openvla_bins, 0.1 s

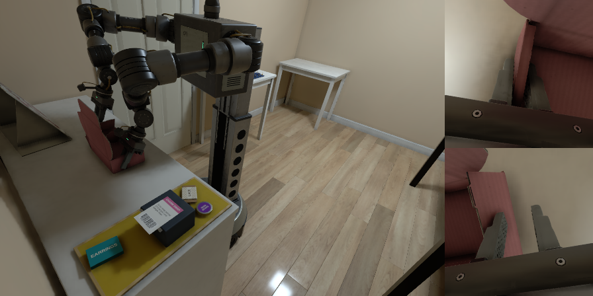R -562 -123 1011, -35 90 28, -71 -44 54, 32. L -398 65 892, -45 88 13, -71 -44 55, 14. Base. Camera 1407, 9 -83 -55

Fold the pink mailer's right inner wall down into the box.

136 132 121 127 128 129 74 128 128 128 128 128 128 31 128 128 128
